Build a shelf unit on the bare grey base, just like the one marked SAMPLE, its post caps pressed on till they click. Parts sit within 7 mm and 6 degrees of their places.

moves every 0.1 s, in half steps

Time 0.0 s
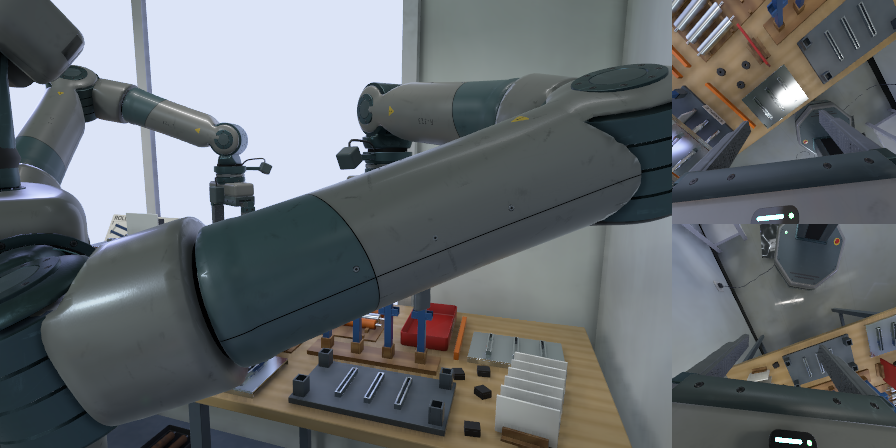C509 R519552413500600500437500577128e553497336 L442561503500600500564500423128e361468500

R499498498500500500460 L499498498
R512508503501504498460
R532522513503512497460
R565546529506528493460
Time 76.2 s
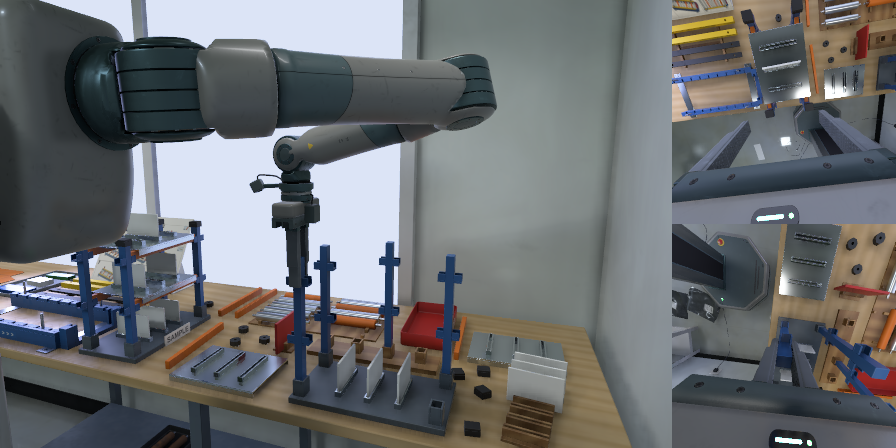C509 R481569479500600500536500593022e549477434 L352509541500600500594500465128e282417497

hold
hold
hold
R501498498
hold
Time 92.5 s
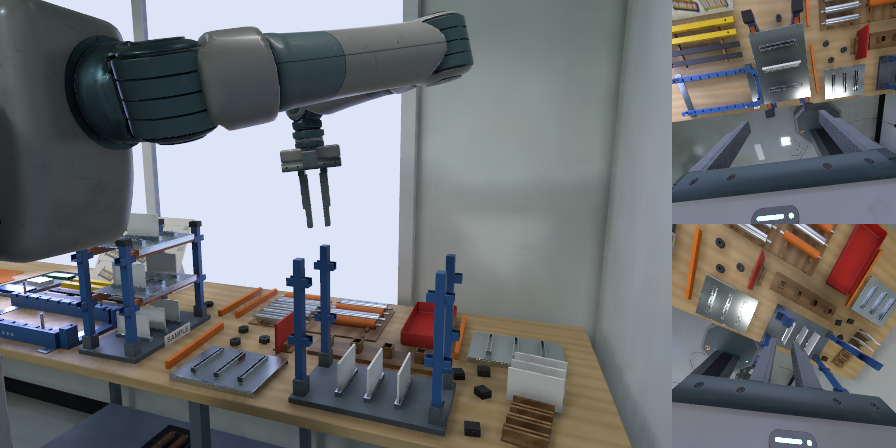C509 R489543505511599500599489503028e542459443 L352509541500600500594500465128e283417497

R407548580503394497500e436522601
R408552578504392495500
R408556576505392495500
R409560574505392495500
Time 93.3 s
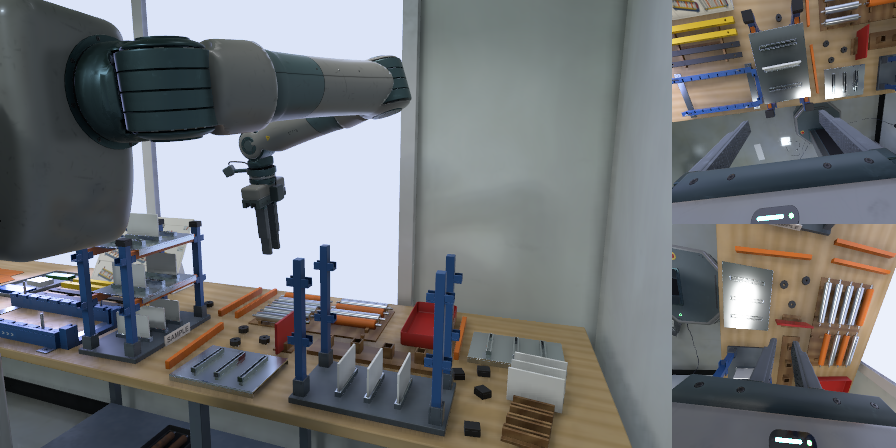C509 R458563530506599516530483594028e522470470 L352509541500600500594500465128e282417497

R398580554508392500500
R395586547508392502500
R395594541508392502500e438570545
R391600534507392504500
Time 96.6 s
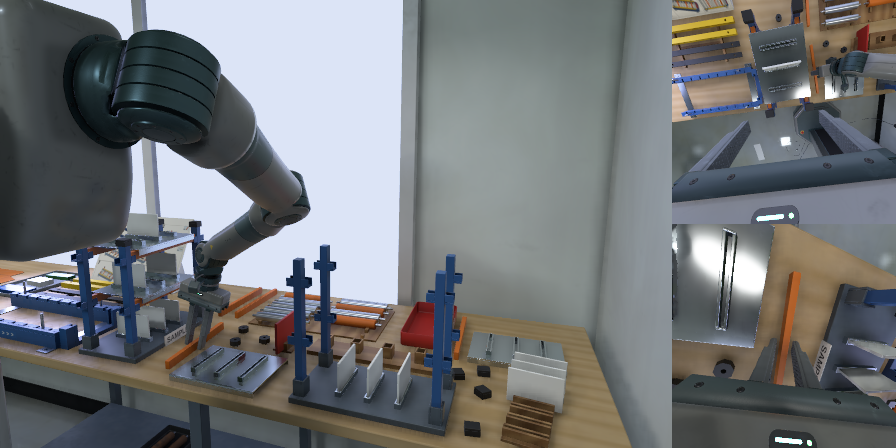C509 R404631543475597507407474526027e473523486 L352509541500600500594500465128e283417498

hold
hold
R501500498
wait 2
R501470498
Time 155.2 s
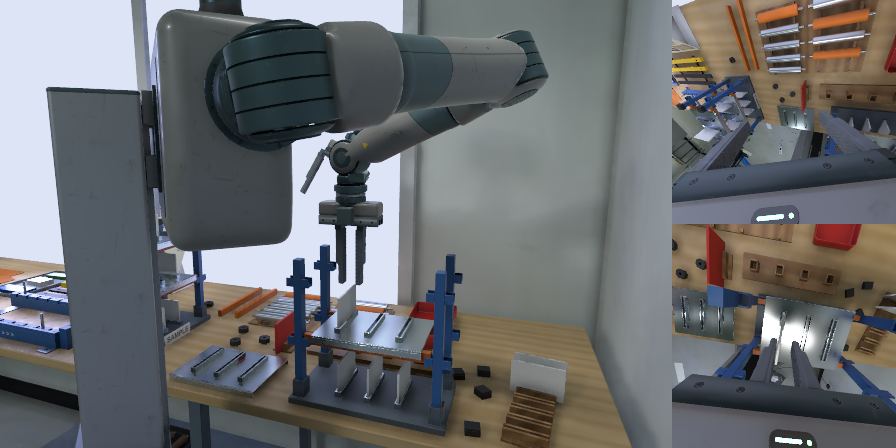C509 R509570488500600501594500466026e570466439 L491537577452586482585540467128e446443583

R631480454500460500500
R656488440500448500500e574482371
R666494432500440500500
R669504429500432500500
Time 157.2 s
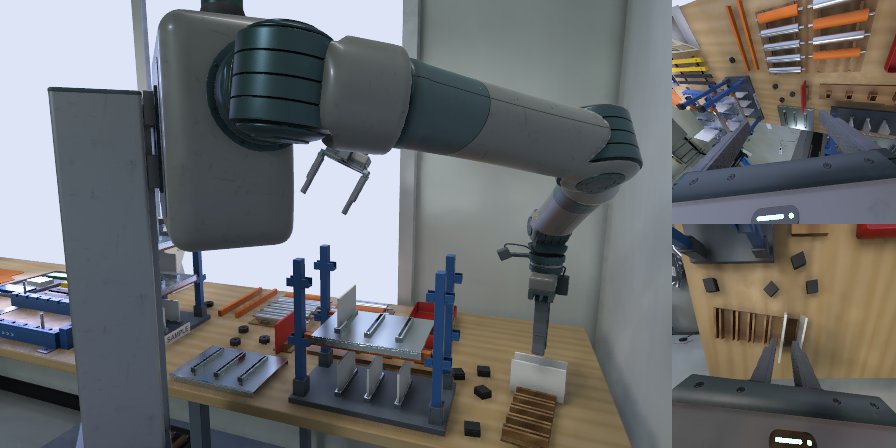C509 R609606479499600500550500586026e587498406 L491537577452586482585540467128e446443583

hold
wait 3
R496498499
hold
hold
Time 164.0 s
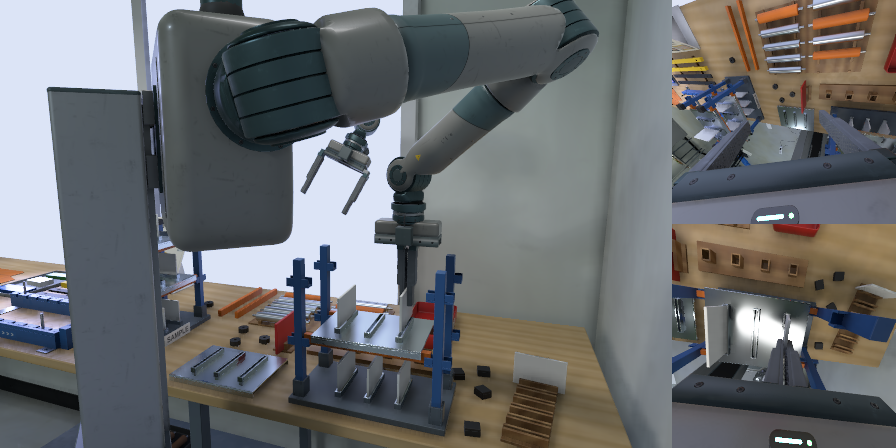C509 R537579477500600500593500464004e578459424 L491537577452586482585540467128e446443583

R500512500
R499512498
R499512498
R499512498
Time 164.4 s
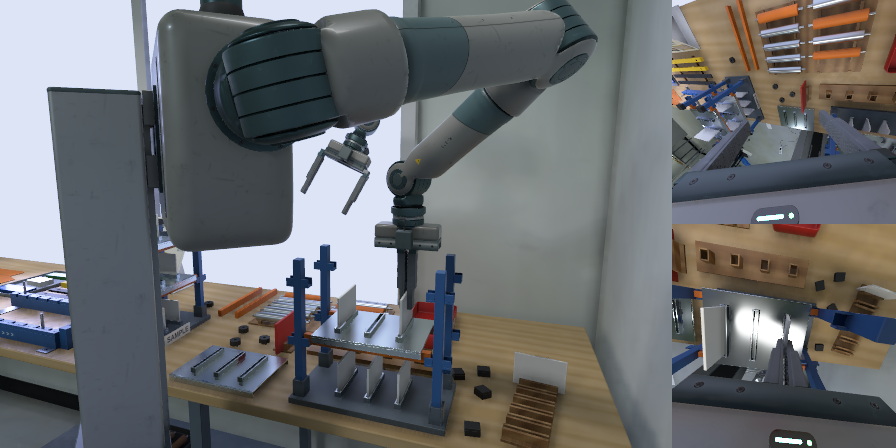C509 R538581478501600500593500464004e578460425 L491537577452586482585540467128e446443583

R499514498
R499498498
R499498496498500501500
hold
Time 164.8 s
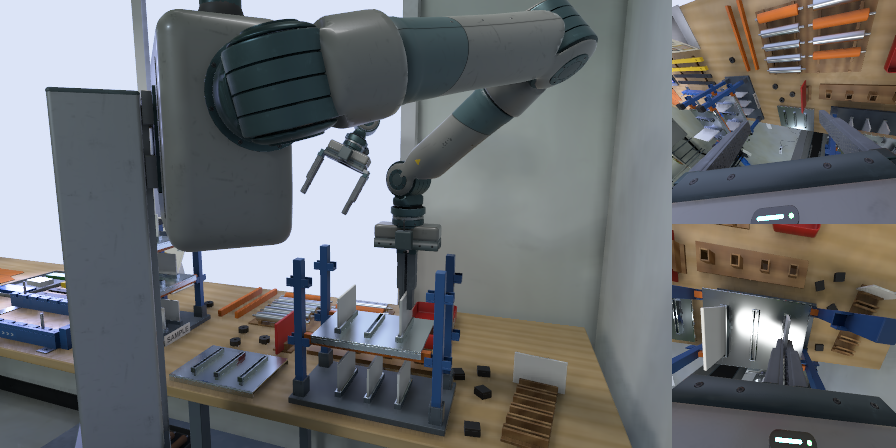C509 R538581478500600501593500464004e578461425 L491538577452586482585540467128e446443583

hold
hold
hold
R499496498
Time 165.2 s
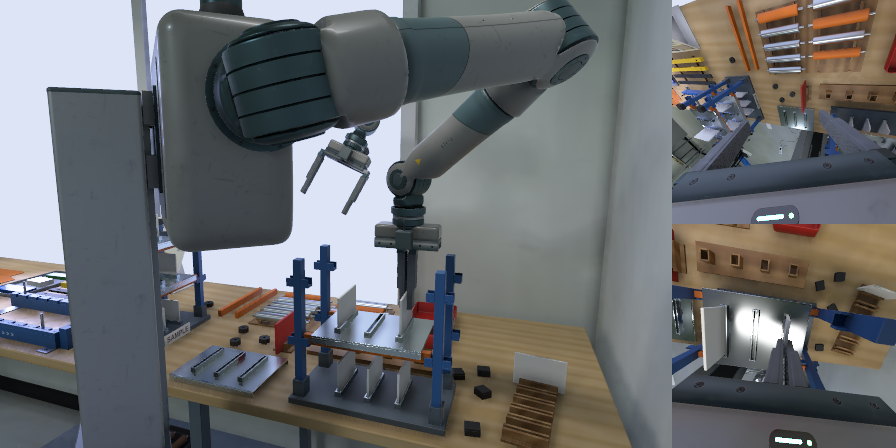C509 R538580478500600500593500464004e579461425 L491537577452586482585540467128e446443583

R498494499499500502500
R500492500
R500496500498500501500
R501502498
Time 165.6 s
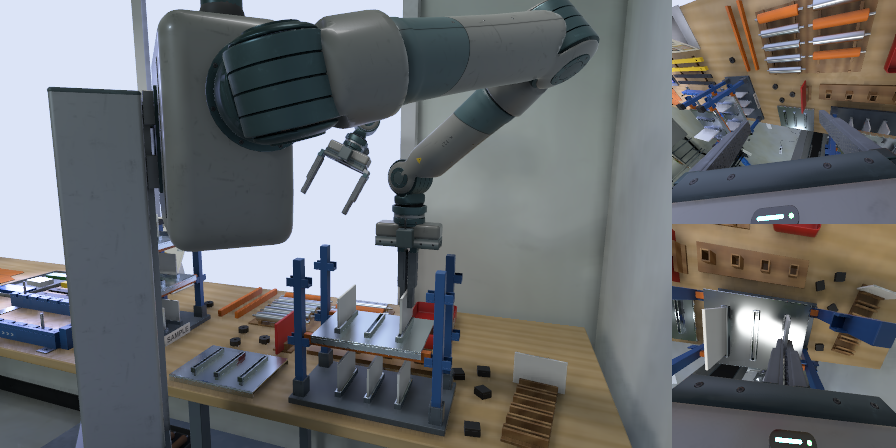C509 R538580478499600499593500464004e579460424 L491537577452586482585540467128e446443583

R499508498
R497512497
R497514497
R499498498500500500500
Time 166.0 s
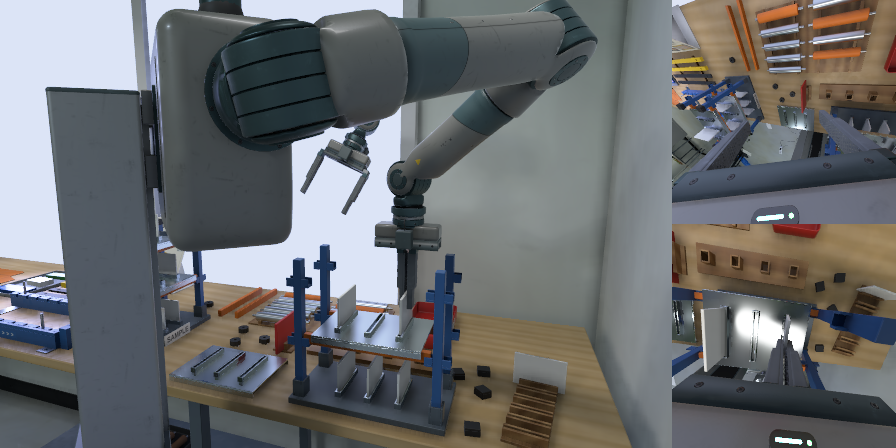C509 R538581478500600501593500464004e579461425 L491537576452586482585540467128e446443583

R499498496
hold
hold
hold
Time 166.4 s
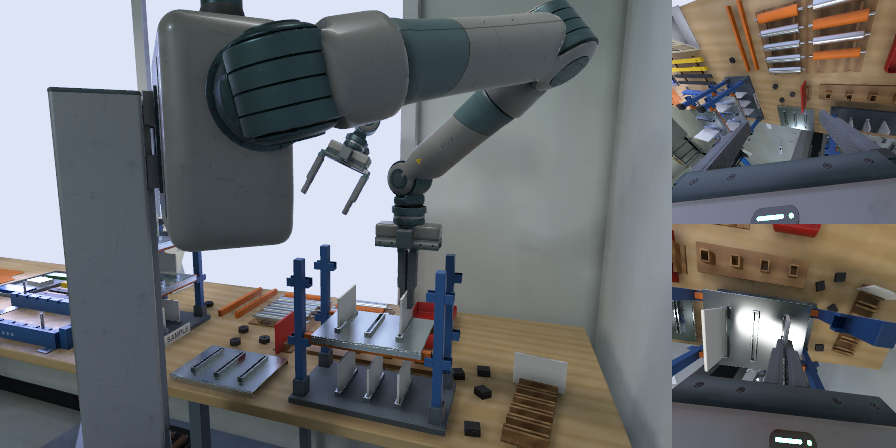C509 R538580478500600500593500464004e579461425 L491538577452586482585540467128e446443583

hold
hold
R497496497499500502500
R496492499
R496494499
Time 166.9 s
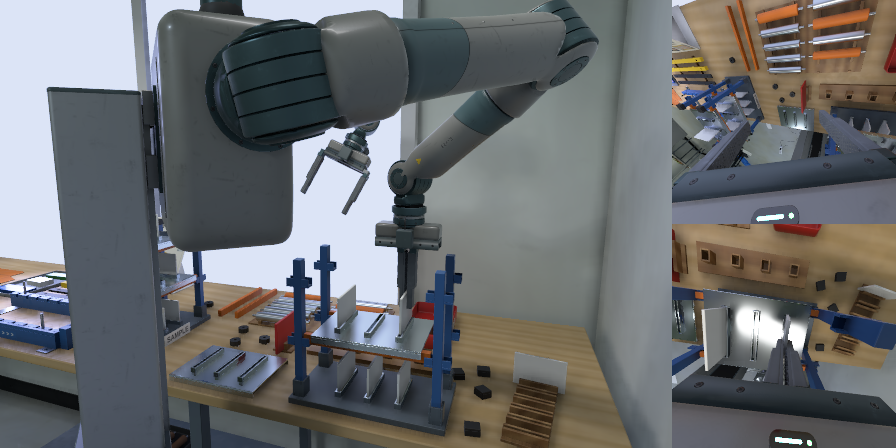C509 R537580478499600499593501464004e579461424 L491537577452586482585540467128e446443583

R496500499
R497506497
R497510497
R499512498
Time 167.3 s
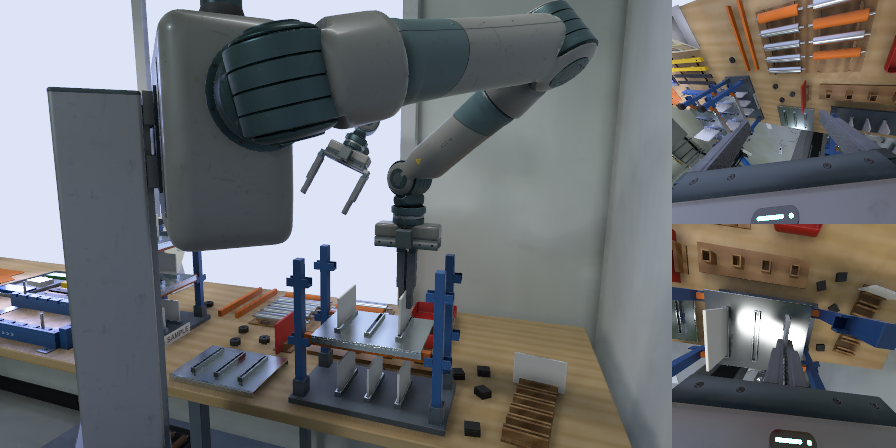C509 R537580479499600500593501464004e579461425 L491537577452586482585540467128e446443583

R499516498
R499498498
hold
hold
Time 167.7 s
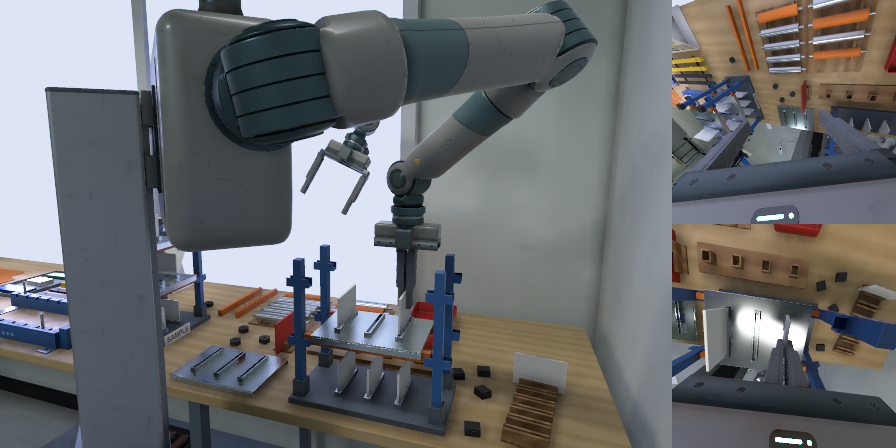C509 R537580478499600500593501464004e579462425 L491538577452586482585540467128e446443583

hold
hold
hold
hold
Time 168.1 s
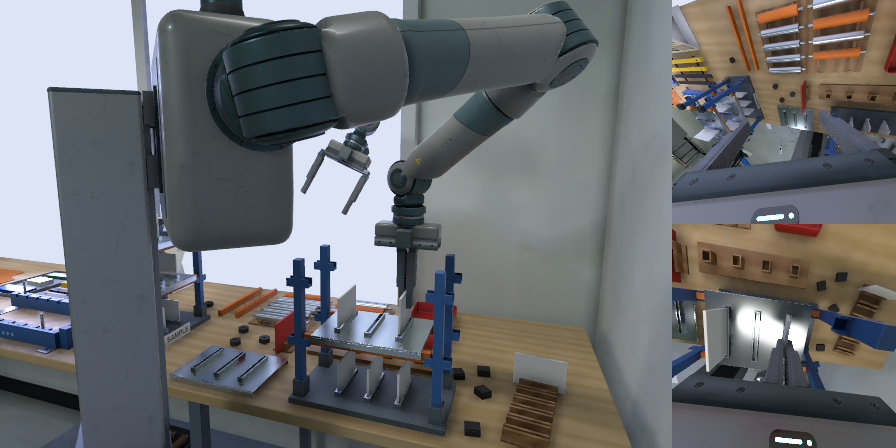C509 R537580479499600499593501464004e579462425 L491537577452586482585540467128e446443583

R499496496501498498500
R501494496
R504494495
R505498495
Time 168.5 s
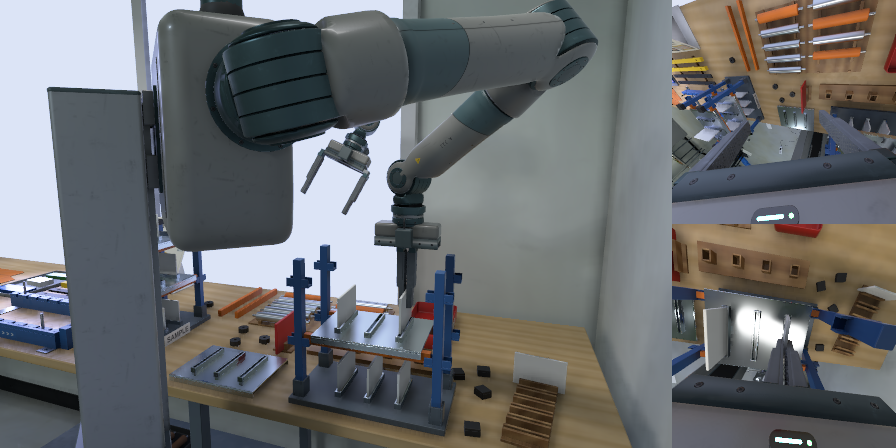C509 R537580478500600499594500465004e579461425 L491537577452586482585540467128e446443583

R504502495
R501508496
R501510498
R499512498
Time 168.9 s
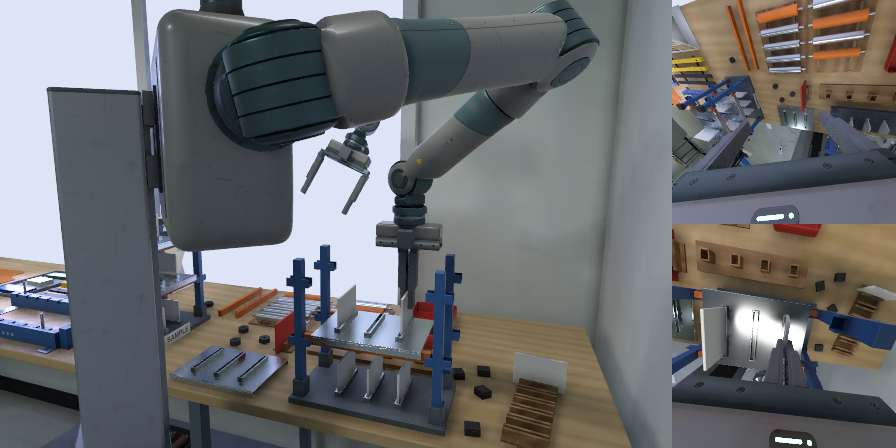C509 R538580478500600500594500465004e579461424 L491537577452586482585540467128e446443583

R499498498
hold
hold
hold
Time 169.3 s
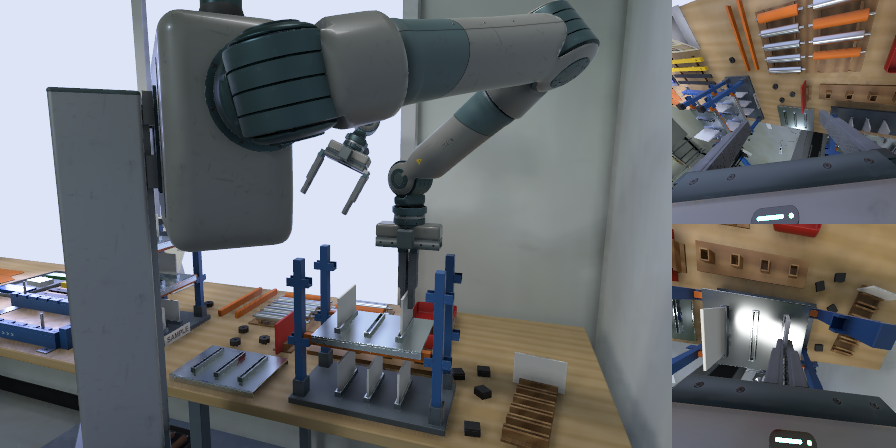C509 R538580478500600500594500465004e579461424 L491538577452586482585541467128e446443583

hold
hold
hold
R499494498
R498492499502500499500
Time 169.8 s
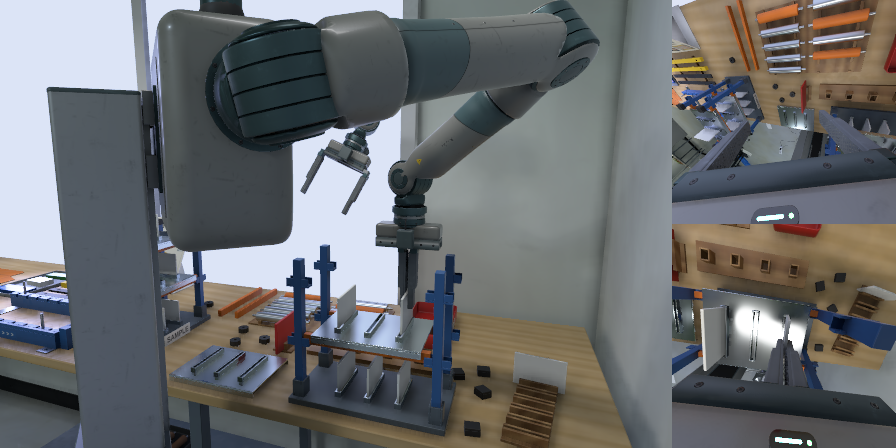C509 R538580478500600500594500465004e579461424 L491537577452586482585540467128e446443583

R498494501
R498500501
R498506501500502500500
R498508499
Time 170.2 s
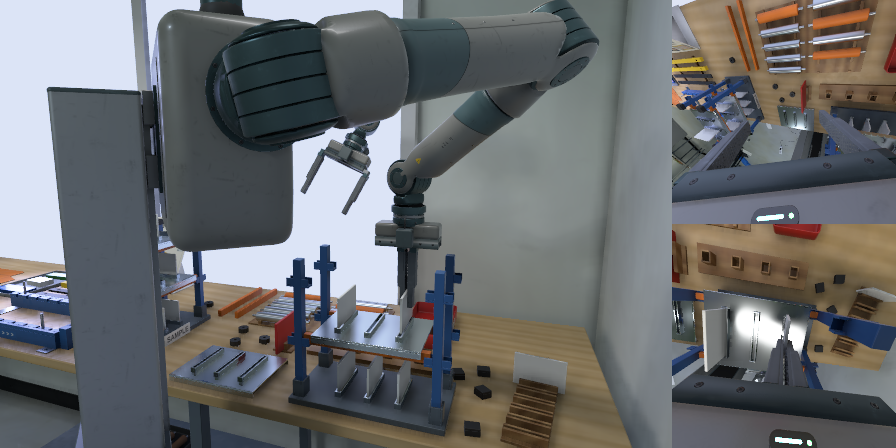C509 R538580479500600500594500465004e579461425 L491537577452586482585540467128e446443583

R499510498
R499512496
R499516496
R499498496
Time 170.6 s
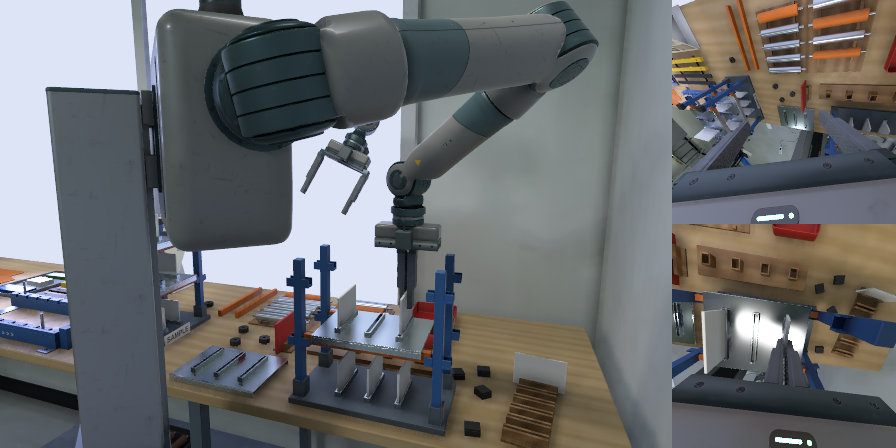C509 R538581479501600502593500464004e579462424 L491537576452586482585540467128e446443583

R499498496498500501500
hold
R499498498
hold
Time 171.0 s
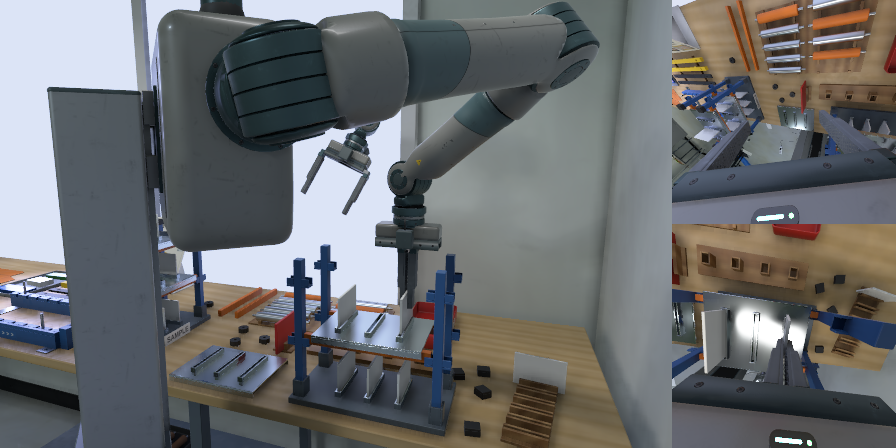C509 R538581479500600501593500464004e579462424 L491538577452586482585541467128e446443583

hold
hold
hold
R499496496
R497492495
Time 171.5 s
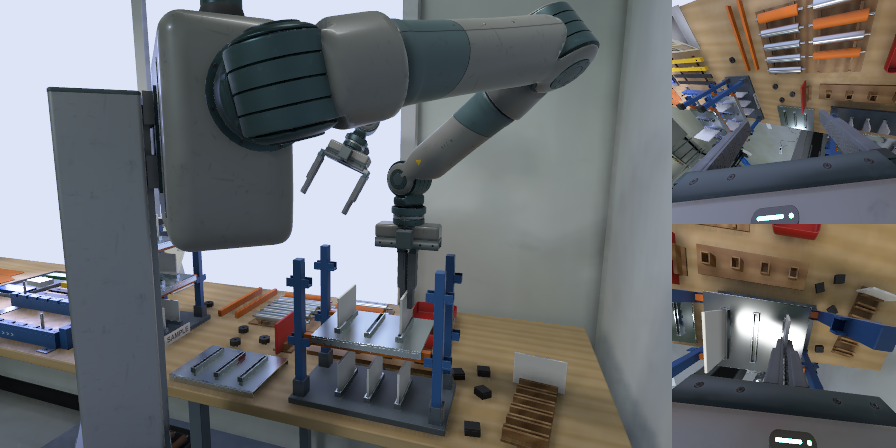C509 R538580479500600501593500464004e579462424 L491537577452586482585540467128e446443583

R496490491
R495492488498498501500
R497498489
R498504493
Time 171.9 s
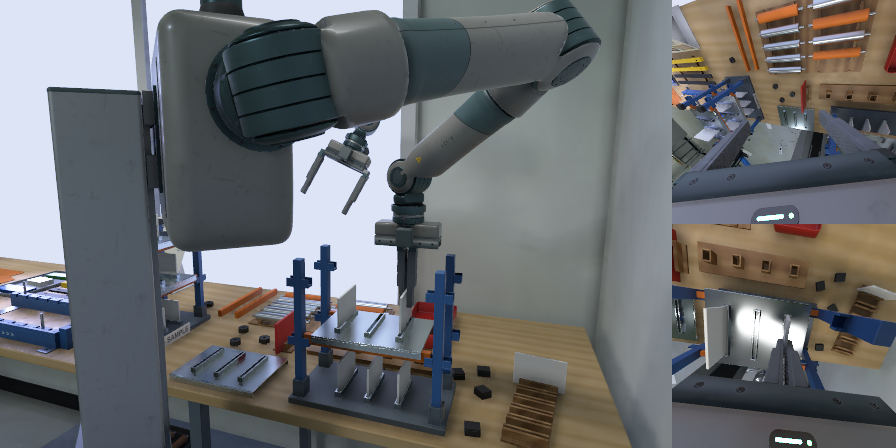C509 R537580478500600500594500465004e579461424 L491537577452586482585540467128e446443583

R499510496500500500500
R499512498
R499514498
R499498496
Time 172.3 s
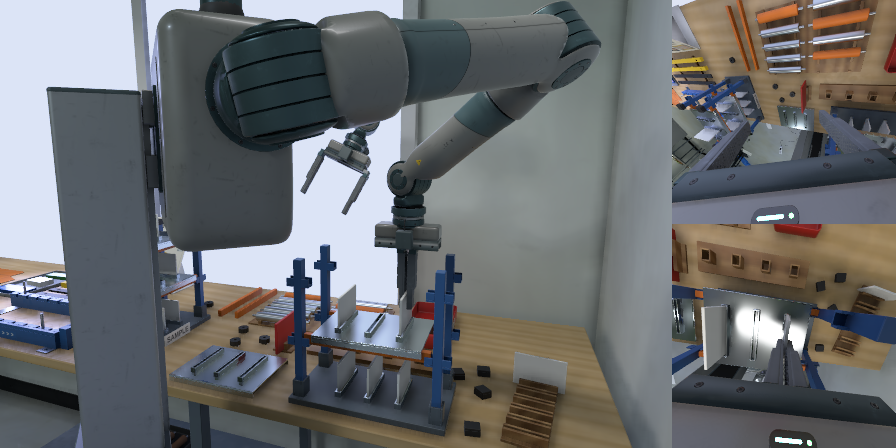C509 R537581478500600501594500465004e579462424 L491537577452586482585540467128e446443583

hold
hold
R499498498
hold
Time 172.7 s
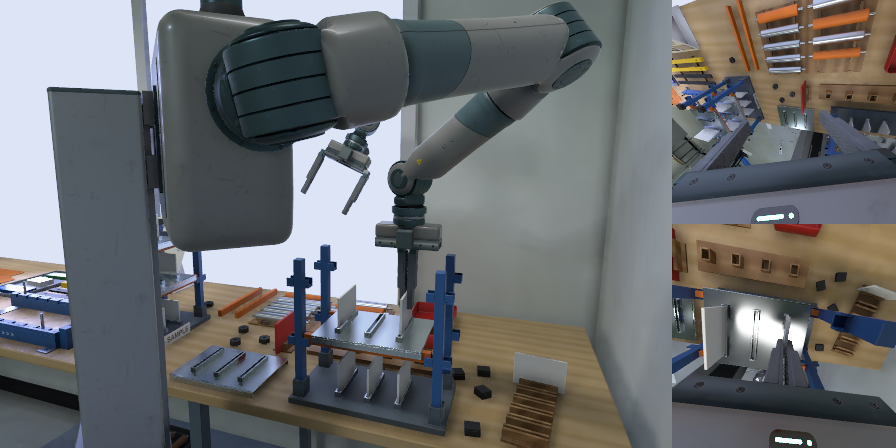C509 R538580478500600500594500465004e579462424 L491538577452586482585541467128e446443583

hold
R497496495
R497494495
R497492495
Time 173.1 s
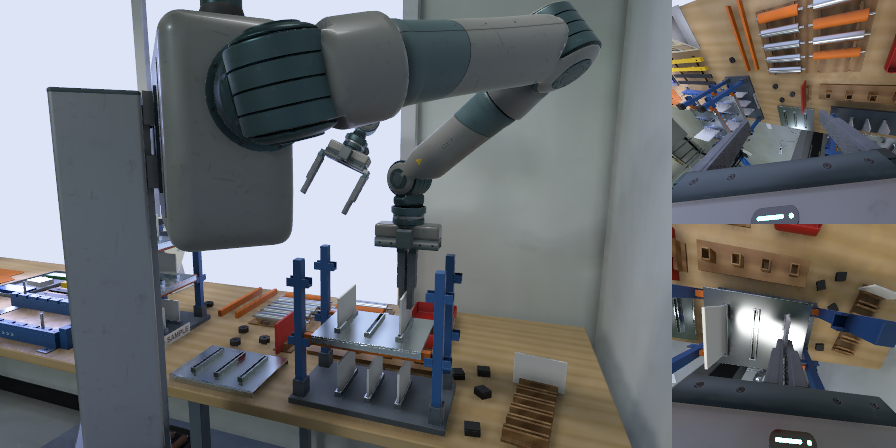C509 R537580478500600500594500465004e579462424 L491537577452586482585540467128e446443583

R496494493502502501500
R496496491
R498502493
R498508493
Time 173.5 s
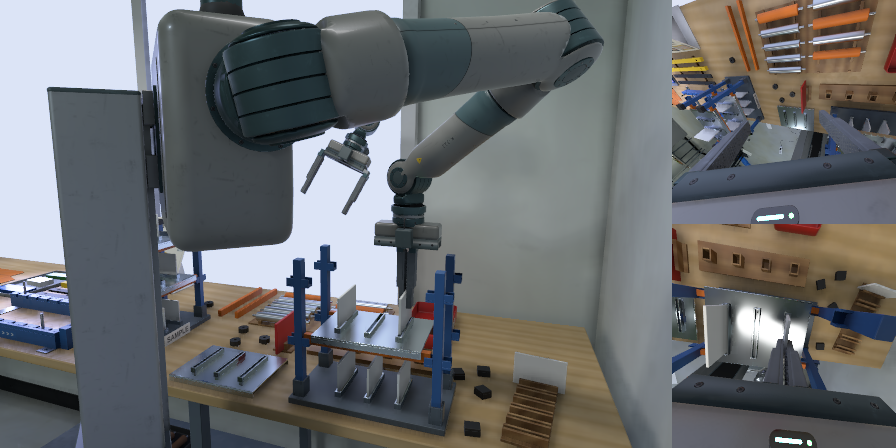C509 R537580477499600500593501464004e580461423 L491537577452586482585540467128e446443583

R499510496
R499512498
R499512498
R499512498
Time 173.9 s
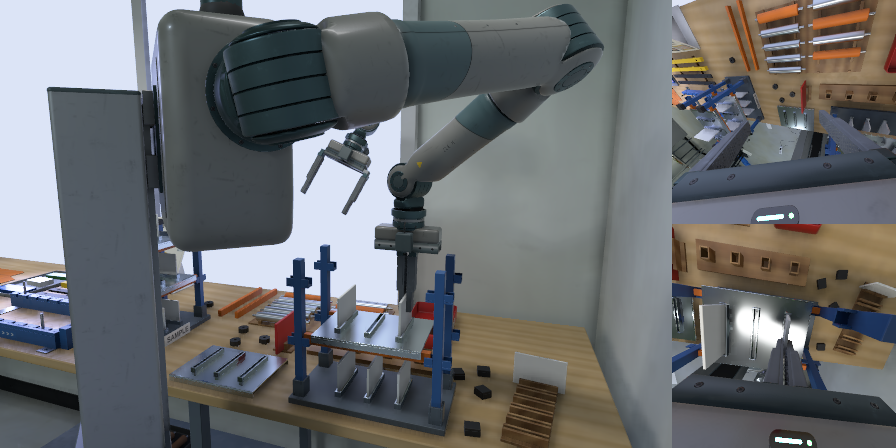C509 R537582477499600500593501464004e580463423 L491537577452586482585540467128e446443583

R499512498
R499510498
hold
hold
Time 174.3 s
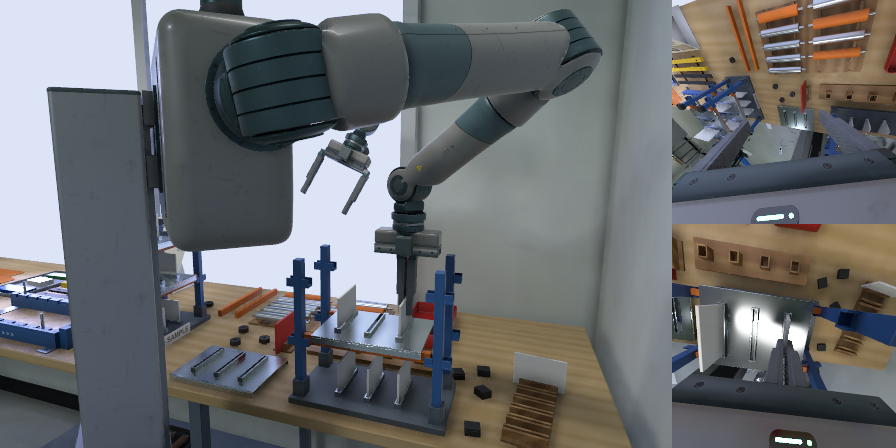C509 R537583477499600500593501464004e580465424 L491537577452586482585540467128e446443583

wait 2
L496496499
L491496502502498501500
L486496506502496501500
L480496511502494499500
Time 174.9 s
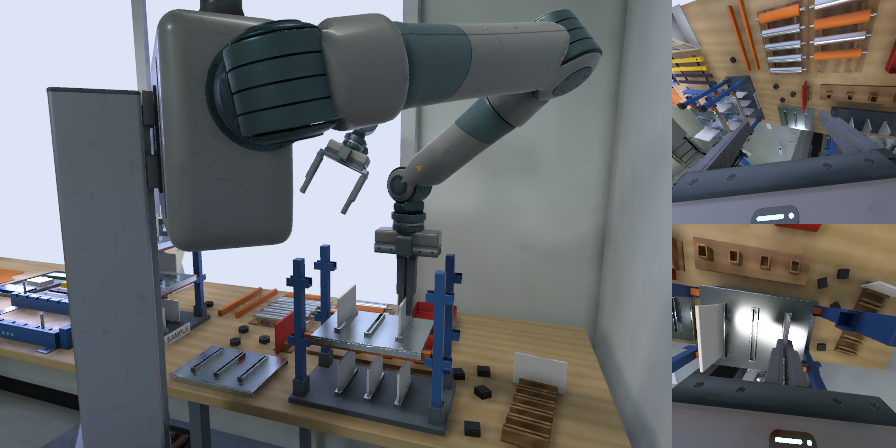C509 R537583477499600500593501464004e580465424 L490537577452586482586541468128e445444583

L477494514502494499500e481500501
L472494519504492499500e475496499
L467494520504490499500e473496499
L461494522504488499500e467500499
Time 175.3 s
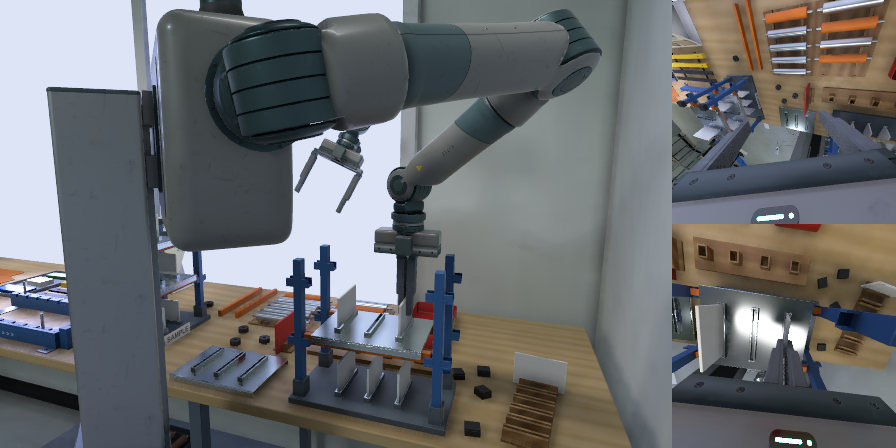C509 R537583477499600500593501464004e580465424 L486537581454587481587541473128e440443584

L456496523504488499500e460506501
L452498524504488501500e456506500
L448502523504486501500e454508500
L444504522504486501500e450512501
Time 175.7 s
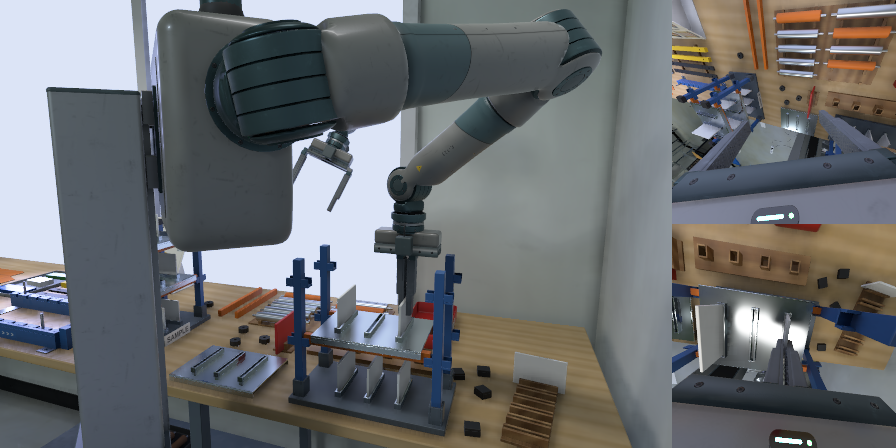C509 R537583477499600500593501464004e580465424 L479537585456587479589541480128e431444584

L442508521504486499500e446516499
L441512517502484499500e444518499
L440516514500484500500
L441522510500484500500
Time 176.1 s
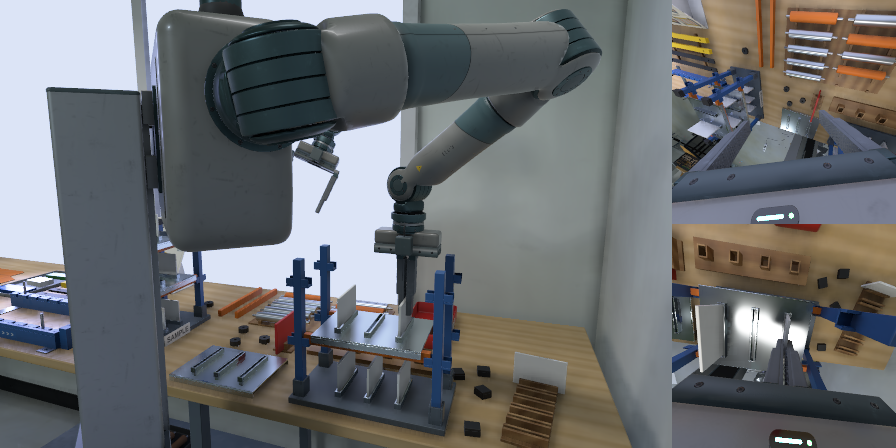C509 R537583477499600500593501464004e580465424 L469539589458588476591540489128e421448583

L442528507498486499500
L446534501498486499500
L449538496498486499500
L455542490496488501500e458550501
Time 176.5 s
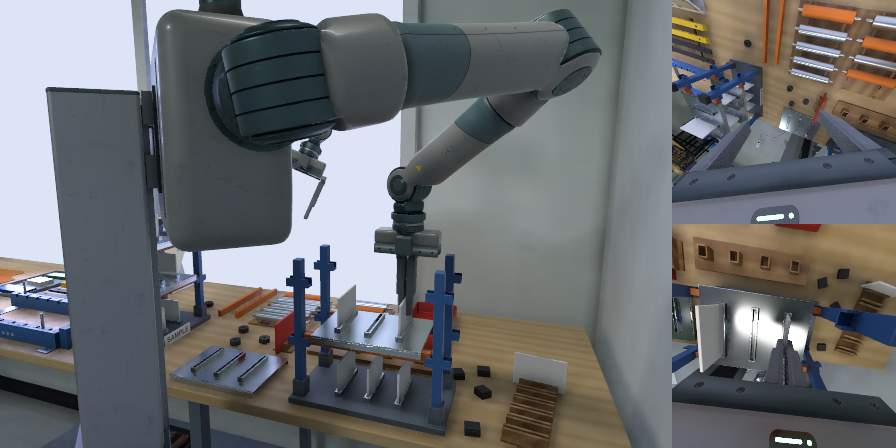C509 R537583477499600500593501464004e580465424 L460545590461588472592539496128e411455583

L461548485494490500500e462558502
L466552480494492500500e466568503
L474556476494492500500e472576505
L483558470492494498500e476580504
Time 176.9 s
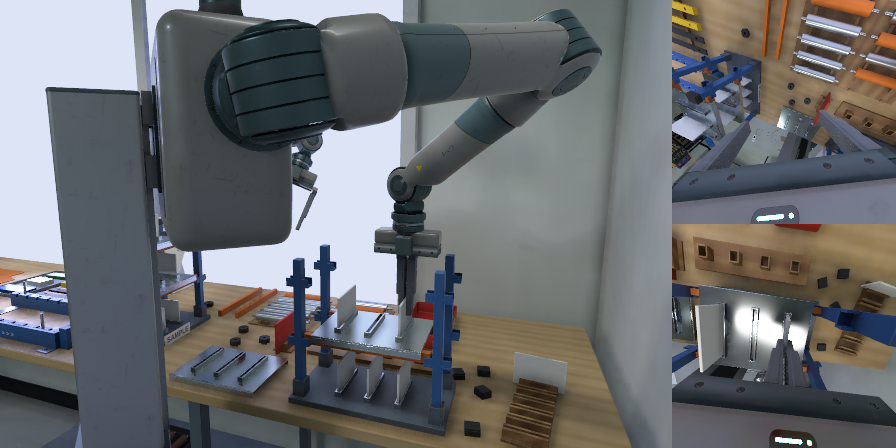C509 R537583477499600500593501464004e580465424 L455553588463587466592539500128e405464583

L492560469492496498500e484582504
L501560465492500498500e492588506
L510558463492502500500e498586506
L520556460492504500500
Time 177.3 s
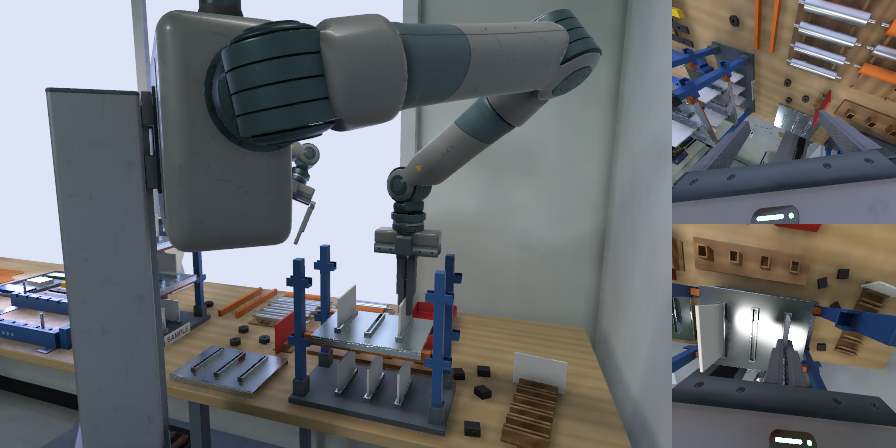C509 R537583477499600500593501464004e580465424 L454563583464585462592538500128e402476584

L526556459492506500500
L532552459494508498500e526574509
L536548460494510498500e533572507
L542544460496510499500e542566507
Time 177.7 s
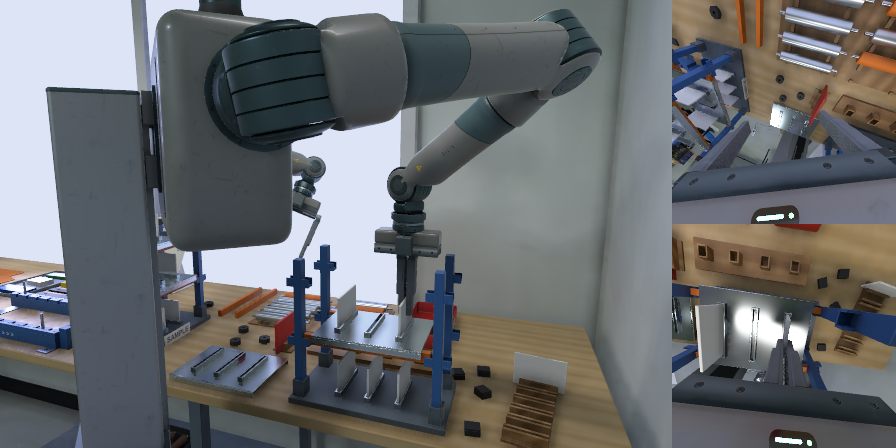C509 R537583477499600500593501464004e580465424 L459572577463584460592538495128e405488585

L547542457496512499500e547560509
L550536462498514499500e554552509
L551530465500514500500e554544509
L550524468502516499500e558538508
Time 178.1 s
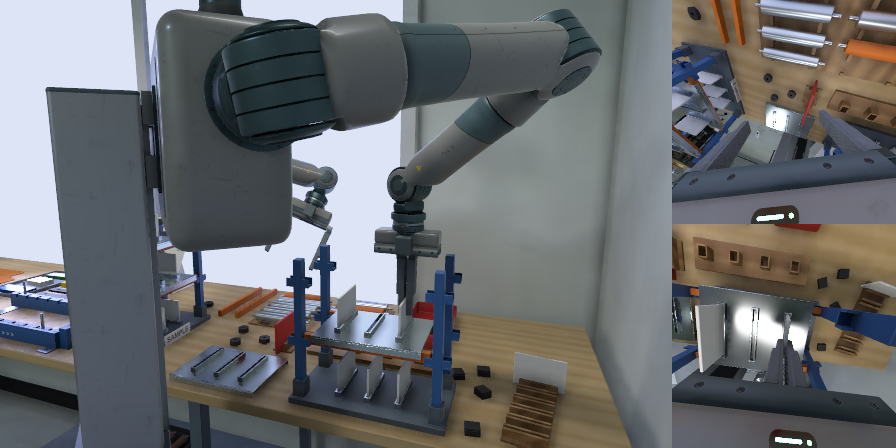C509 R537583477499600500593501464004e580465424 L467579571460583461592538487128e413497586

L550520470502516499500e556530507
L549514474502516499500e560528507
L550510477504516499500e562520507
L547508480504514499500e563520505
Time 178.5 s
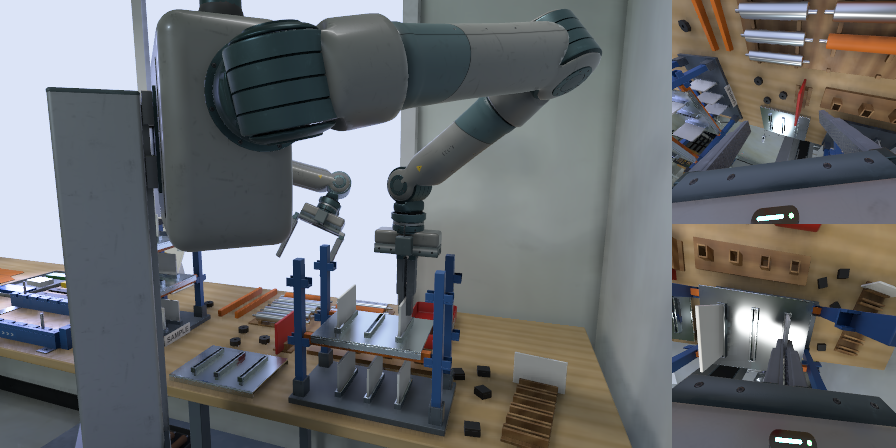C509 R537583477499600500593501464004e580465424 L474582567458584465590538480128e423501587

L544504483506514500500e561514505
L542502485506514500500e559508504
L539500488506514500500e555506503
L536498489506512500500e547502503
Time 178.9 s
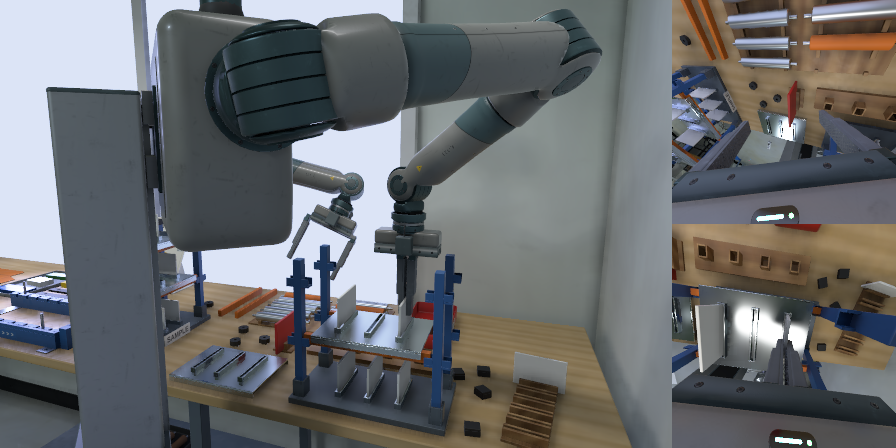C509 R537583477499600500593501464004e580465424 L482583564455584471588539474128e432503588

L531496492506510500500e545500502
L527494493506510500500e541500501
L524494494506510500500e535498501
L520494495506508500500e533496501
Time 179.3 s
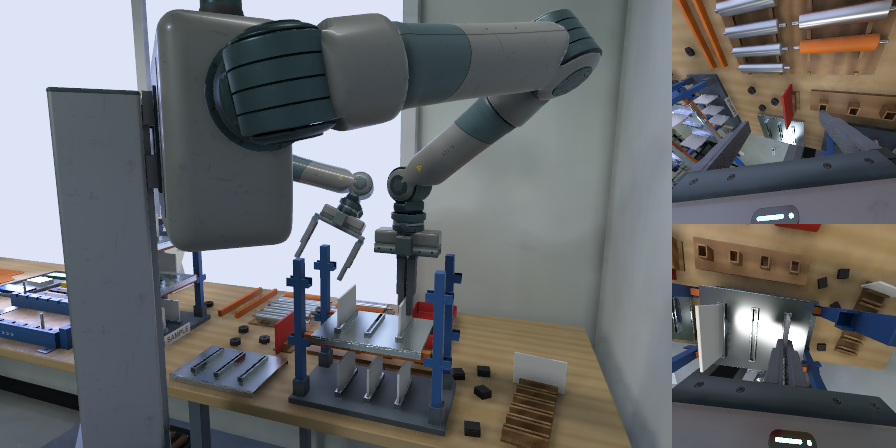C509 R537583477499600500593501464004e580465424 L488583563453585478586540469128e438502588

L516496496e531496500
L514496496504504501500
L509496496
hold
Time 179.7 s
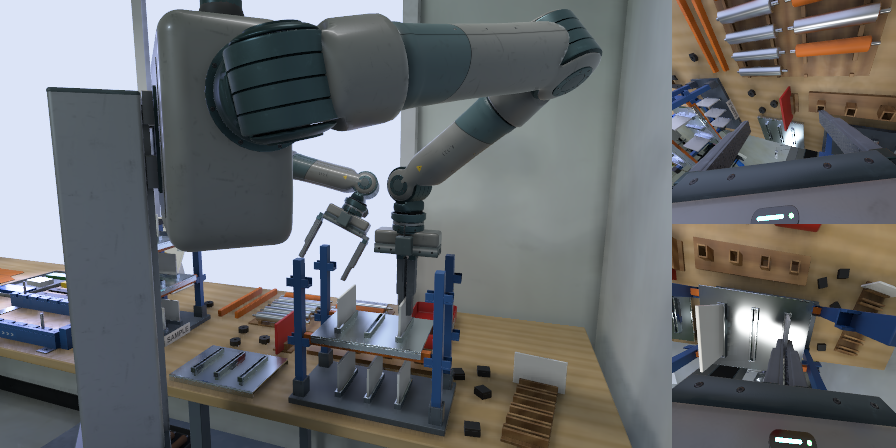C509 R537583477499600500593501464004e580465424 L490582563452586481585541468128e442502589

hold
hold
hold
R499502498502500499510
R499502498502500499506
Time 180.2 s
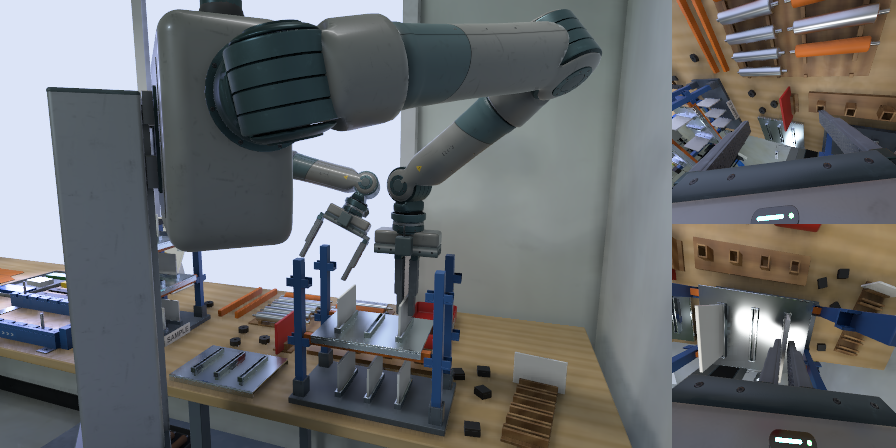C509 R537584477499600500593501464014e580465424 L491582563452586481585541468128e442502589

hold
hold
R499494498 L496498501501500498460
R499474498 L479506517501500498460
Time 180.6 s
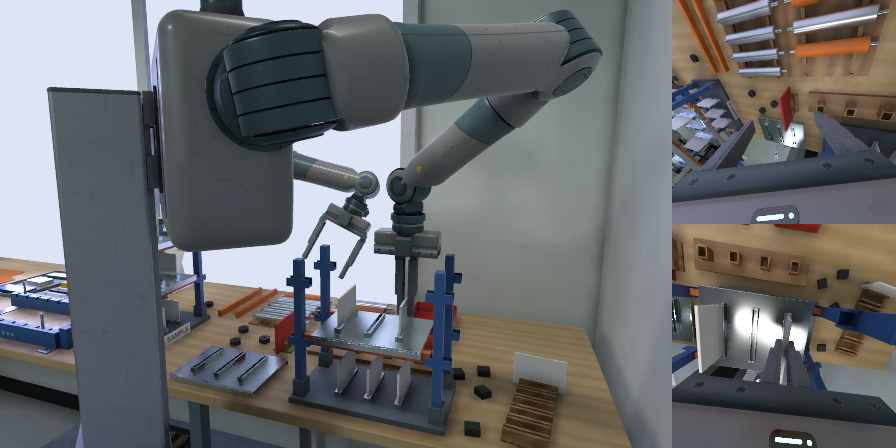C509 R537584477500600501593501464009e580465424 L490582564452586481586540468095e442502589

R499452498 L456514538500500500460
R499432498e496448486 L420522569500500500460
R502424494500500500520 L392528596500500500460
R517428490 L370530617500500500483
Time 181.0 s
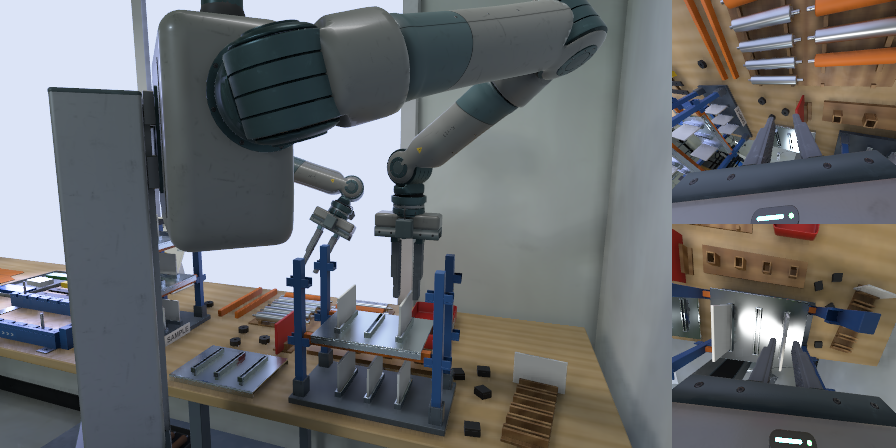C509 R537573477500600501593501464029e579457422 L478586576452586481586540468030e432499589

R538438484 L361530627
R562448478 L361532631
R587452472 L363534634
R612456469 L365540634
